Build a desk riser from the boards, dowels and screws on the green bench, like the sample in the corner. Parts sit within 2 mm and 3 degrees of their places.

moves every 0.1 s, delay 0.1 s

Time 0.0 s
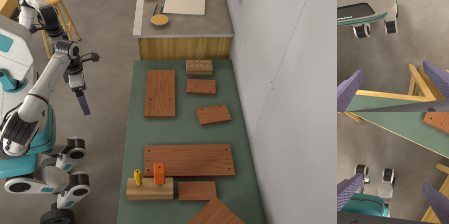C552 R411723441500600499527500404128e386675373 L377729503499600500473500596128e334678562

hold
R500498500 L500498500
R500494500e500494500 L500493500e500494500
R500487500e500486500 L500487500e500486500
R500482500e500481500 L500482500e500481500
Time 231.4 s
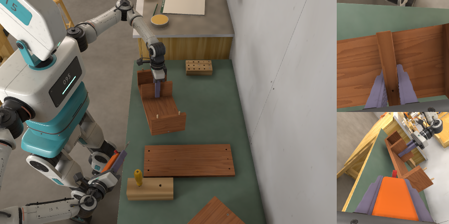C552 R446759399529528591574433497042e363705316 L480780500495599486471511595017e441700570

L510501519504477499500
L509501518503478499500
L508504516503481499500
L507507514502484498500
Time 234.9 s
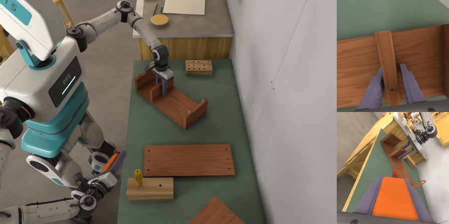C552 R447758399529530591575434498042e363704316 L486788512499600498429501570031e441702570

R511475495487502509500 L500477499
R516465492482503513500 L500466500
R521460489478505515500 L500463500
R527459485475507516500 L500467500
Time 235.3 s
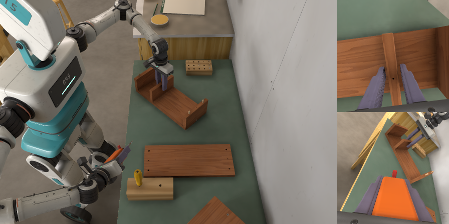C552 R452746396526552581584447508042e365695316 L487777512500600498429501570031e440700571

R534464482474507517500e546445520 L500474500
R541476479474508516500e555445531 L499481500
R546492477474510515500e558455539 L500489500
R548508475474510514500e561468547 L500495500
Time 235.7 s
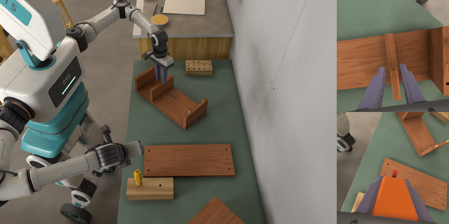C552 R467734388516584551595474513042e383673325 L486766512500600498429501570031e439698572

R546523476474510512500 L500498500
R540535479474510510500
R530535483477509508500e546510543
R520527488483506506500e533516531 L500500500
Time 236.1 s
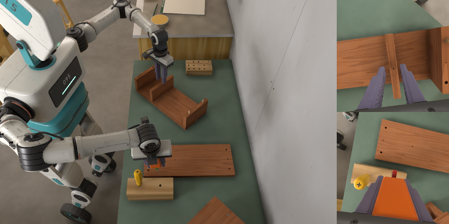C552 R486745377504599513600496505042e409665346 L486766512499600498429501570031e439697571

R511517493490504503500e519511519
R504507498e507504508
hold
R500499501
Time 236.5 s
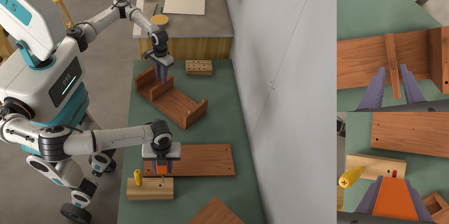C552 R490751375500600500600500500042e419669355 L486766512499600498429501570031e439697571

hold
R496503499
R490507497
R489508496e494504487
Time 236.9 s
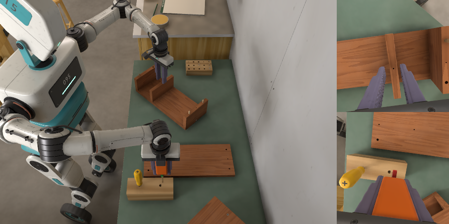C552 R489752374500600500600500500042e418669355 L486766512499600498429501570031e439697571

R494507498e498508490
R499508500
R500510501500499501500
R500508500
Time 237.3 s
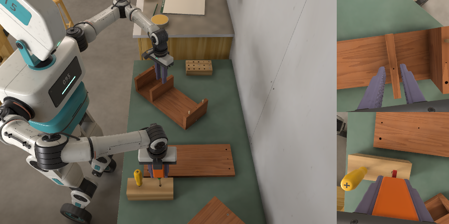C552 R487756374500600500600500500042e417672351 L486766512499600498429501570031e439697571

hold
hold
hold
R499510500
R499521500
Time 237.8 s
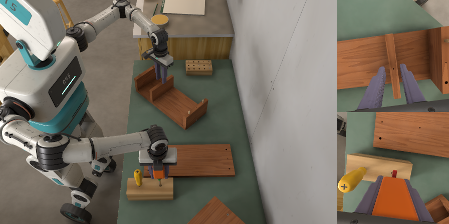C552 R487758374500600500600500501042e417673351 L486766512499600498429501570031e439697571

R499534500
R500546500
R499525500
R499508501
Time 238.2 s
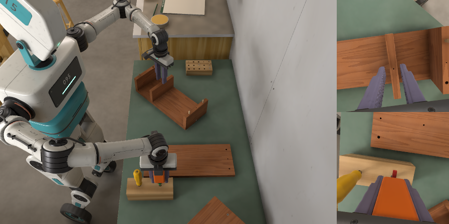C552 R487769373499600500600501501042e419678351 L487766512499600498429500570031e439697571

R499502501
hold
hold
hold
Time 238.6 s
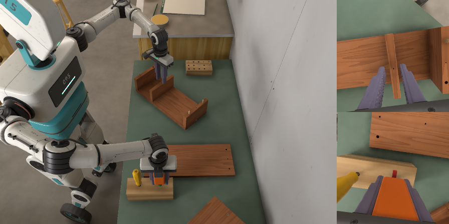C552 R487771374500600500600500501042e420679351 L486766512499600498429501570031e439697571

R500499500500500500500
hold
hold
hold
R500500500500500500522
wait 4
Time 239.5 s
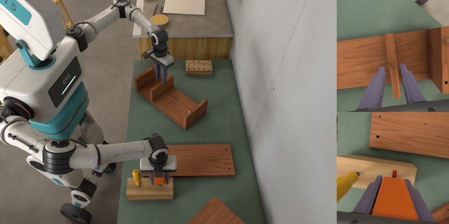C552 R487771374500600500600500501057e419679351 L486766512499600498429501570031e439697571

hold
hold
R500493500 L500494500
R499484500 L500486500
R499469500 L500483500
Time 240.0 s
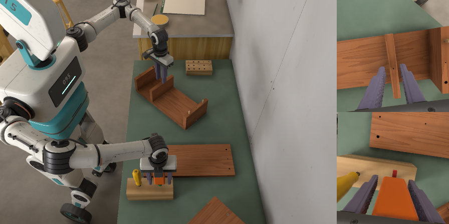C552 R487770374500600500600500501064e419679351 L486765512499600498429501570031e439697571

R500456500 L499484500
R500450500 L500489500
R500449500
R500457499
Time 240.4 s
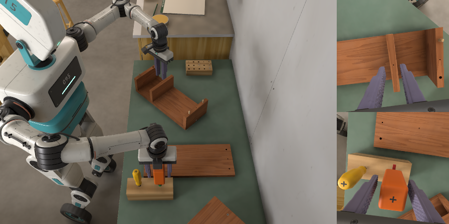C552 R487752374500600500600500501064e416671351 L486758512499600498429501570031e439696571

R500466500
R500471500
R500473500
R500476500
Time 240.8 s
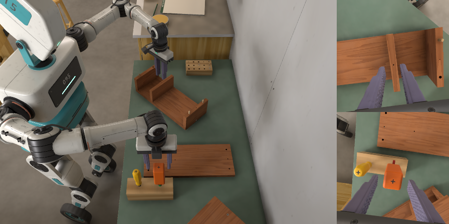C552 R487736373500600500600500501064e414665352 L486758512499600498429501570031e439696571

R500480500
R500488500
R501495500
hold
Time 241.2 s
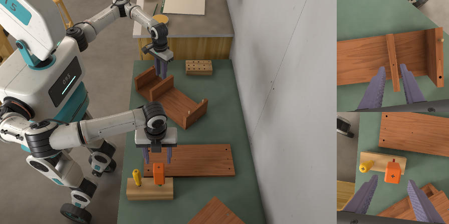C552 R487727374500600500600500501064e414662354 L486758512499600498429501570031e439696571

hold
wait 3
R500501500
hold
hold
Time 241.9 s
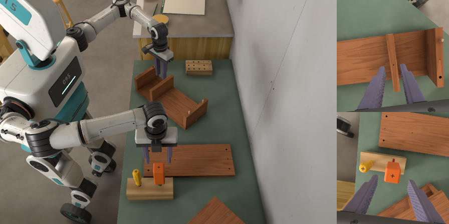C552 R487727374500600500600500501064e414662354 L486758512499600498429501570031e439696571

hold
B503500503
B513500516
B526501534
R503502501 L502502501500499500500 B536502546
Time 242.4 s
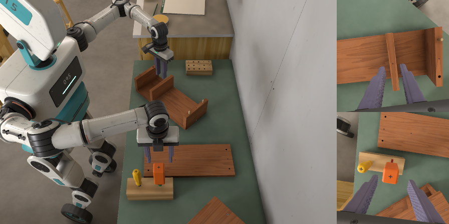C552 R490727375500600500600500503064e418662355 L487758514500600498427501569031e439696572

B537501547
R501500501 B529501537
B514500518
R497498499 L498498499
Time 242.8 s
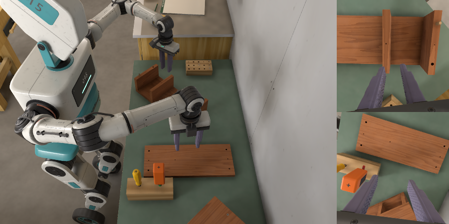C552 R515728389499600500599501516064e446662360 L493759526500600498418501558031e437696578

R497498498
L500499499
hold
hold
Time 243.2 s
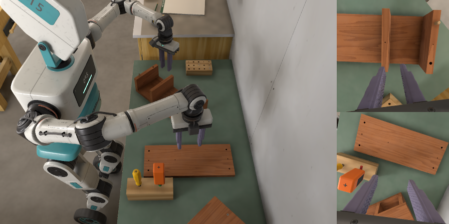C552 R515727390500600500599500516064e446662360 L493758526500600498418501557031e437696578

hold
L505502503500495499487
L513504507500488499500
L521507512499480498500
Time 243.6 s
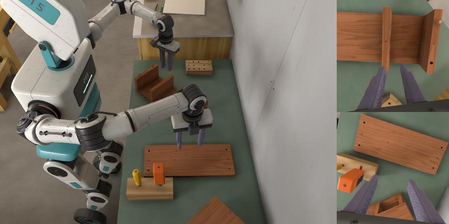C552 R515727390500600500599500516064e446662360 L494758527501600498416501555031e437696578

L528509516499474497500
L532509519499470497500
L533510519498469497500
L533510519498469496500
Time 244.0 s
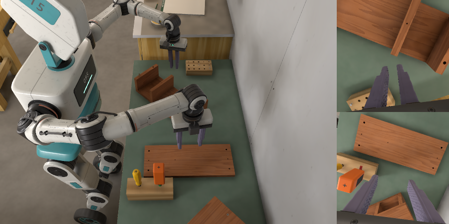C552 R515727390500600500599500516064e446662360 L505762533504600498402504520018e440697576

L533510519498469496500
L533510519497469496500
L533510519497469496500
L533510519497469496500e513500492
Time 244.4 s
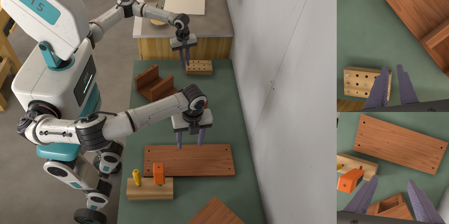C552 R515727390500600500599500516064e446662360 L520767542510599497404509472018e444698574

L534510519496470496500
L534509519495470496500
L533510519495469497500
L533510519495469497500
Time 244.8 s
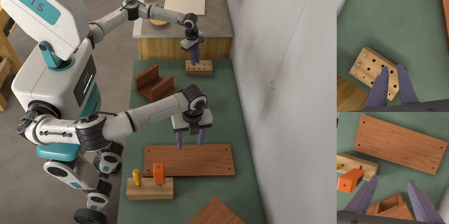C552 R515727390500600500599500516064e446662360 L535771550516599497428509431018e451700569

L533510519495470496500
L533510518494471496500
L530509517494473496500
L524507513496479497500
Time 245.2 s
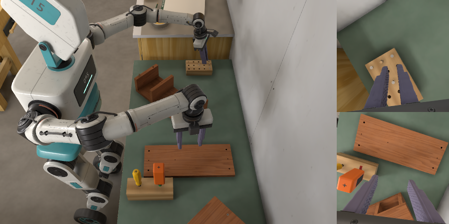C552 R515727390500600500599500516064e446662360 L549776558521598497468504405018e460703560

L516504509498486498500
L508502504499493499500
L503501501500498499500
hold
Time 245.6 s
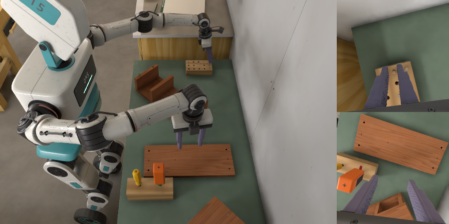C552 R515727390500600500599500516064e446662360 L557778563524597497491500400018e467705551

hold
L498506501
L497513501
L498515500
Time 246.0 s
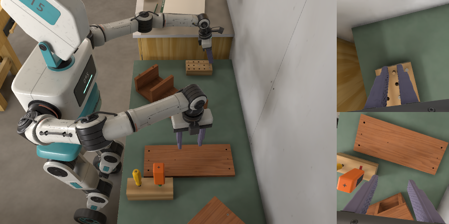C552 R515727390500600500599500516064e446662360 L557779563525597498491500400018e466705552

L499513499
L500508499
hold
hold
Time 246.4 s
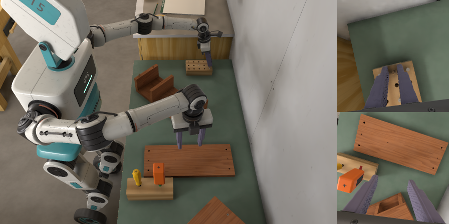C552 R515727390500600500599500516064e446662360 L556785562525597498491500400018e466708552

hold
L499500501500500500481
hold
L500500500
hold
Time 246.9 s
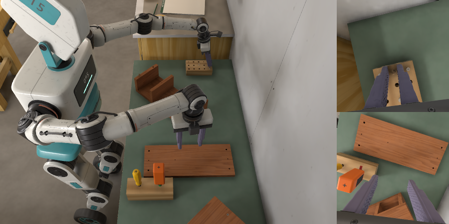C552 R515727390500600500599500516064e446662360 L556785563525597498491500400010e466708552

hold
hold
L500497500
L500492500
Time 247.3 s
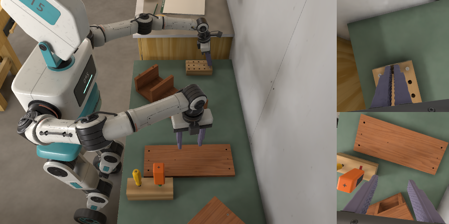C552 R515727390500600500599500516064e446662360 L556785563525597498491500400006e466708552

L500487500
L500482500
L498481496
L494484488500502501500
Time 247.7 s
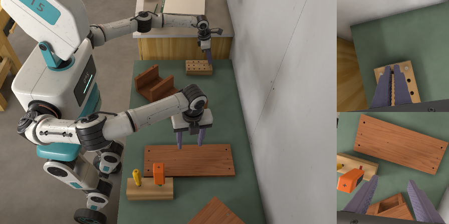C552 R515727390500600500599500516064e446662360 L556779563525597498491500400006e465705553

L487490475500505501500
L478497459500508501500
L472501448500510501500
L470503444500510502500
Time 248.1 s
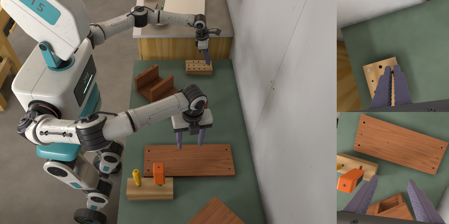C552 R515727390500600500599500516064e446662360 L550775552524597497484501401006e459702561

L470504442500511502500e492497507
L469504441500511502500e497496503
L469504441499511501500
L469504441499511501500
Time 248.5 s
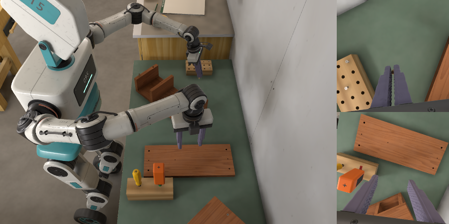C552 R515727390500600500599500516064e446662360 L537776527522597495469502405006e456701565

L470503442499511502500
L469504442500511502500
L470504442500511501500
L469504442499511501500
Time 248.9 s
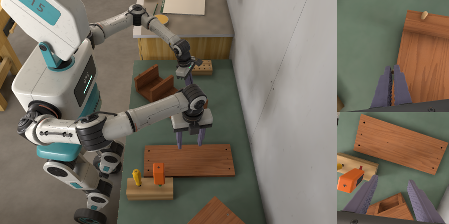C552 R515727390500600500599500516064e446662360 L523777501520598491453501412006e459702562

L469504442499511501500e517501479
L470504442499511500500e519501474
L470503442499511500500e520501470
L469504443500511500500e520503466
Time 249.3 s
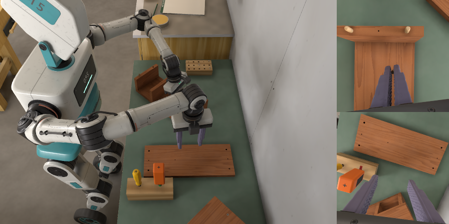C552 R515727390500600500599500516064e446662360 L510779475517598487439501421006e466703552

L470503443499511500500
L470503443499511500500
L470503443499511500500
L469504443499511500500
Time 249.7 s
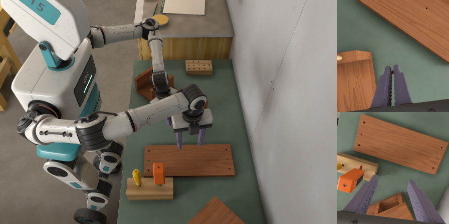C552 R515727390500600500599500516064e446662360 L496781450515598484427500432006e475705535

L470504443499510500500
L470503443499510500500
L470502443498511499500
L471503445498511499500
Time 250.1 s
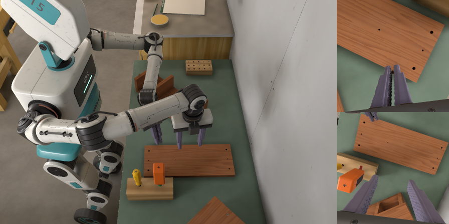C552 R515727390500600500599500516064e446662360 L482782425512598482417500445006e479709512

L475503453499509499500e495502455
L482502466499506499500e495499468
L490500480499504500500
L496500493
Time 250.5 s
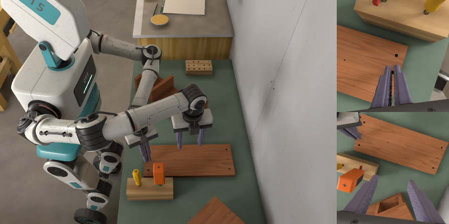C552 R515727390500600500599500516064e446662360 L471783404511597479410501457006e477710492

L499500499499500500500
hold
hold
L505501492
